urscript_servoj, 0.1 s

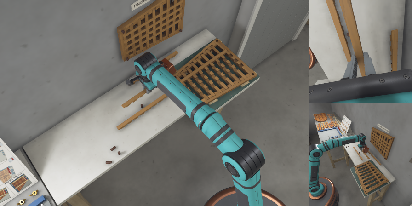R joints 5 18 78 0 82 91, 845 -65 94, 3 0 -100, 99 -11 3, 17. Camera 268 433 1419, 33 -32 -89, -70 -71 -1
servoj([0.0841, 0.3128, 1.3572, 0.0041, 1.4345, 1.5945])
rq_move(215)

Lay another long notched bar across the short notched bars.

servoj([0.1733, 0.2742, 1.4095, 0.0022, 1.4013, 1.5053])
rq_move(254)
